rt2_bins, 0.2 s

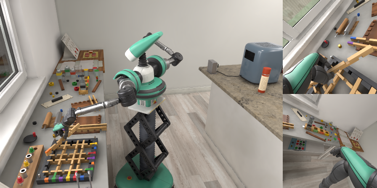R 318 -398 332, 1 1 -100, 98 17 1, 96, tips 15 -12 123, 21 106 124, 4 106 125, -13 107 122, -28 104 102. L 185 664 101, 0 -1 -100, -98 -21 0, 0, tips 15 -37 124, 16 -58 126, 7 -45 63, -10 -43 56, -22 -42 51. Base. Camera -834 1364 962, 48 -76 -44, -85 -53 -1

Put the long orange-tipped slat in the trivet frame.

0 128 128 128 128 128 128 0 128 128 128 128 128 128 128 128 128 128 128 128 128 128 128 114 168 128 128 128 167 255 128 128 128 128 128 128 128 128 128 128 128 128 128 128 128 128 128 128
